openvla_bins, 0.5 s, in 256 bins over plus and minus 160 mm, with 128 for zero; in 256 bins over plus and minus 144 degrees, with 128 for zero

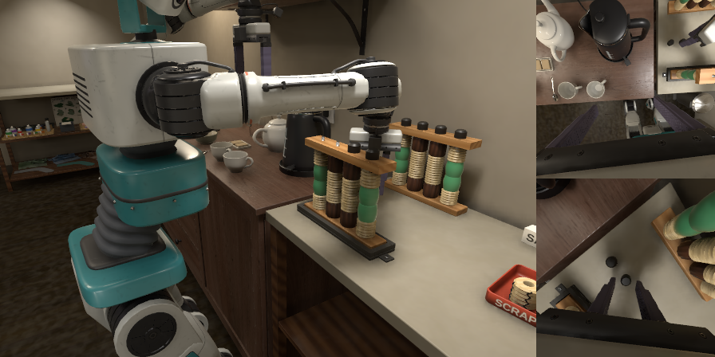R 283 29 982, 2 93 37, 96 9 -26, 46. L -45 -272 1038, 2 93 37, 56 29 -78, 128. Base. Camera 443, -2 -93 -37

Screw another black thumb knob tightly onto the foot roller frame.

130 146 135 128 128 128 92 128 128 128 128 128 128 255 128 128 128
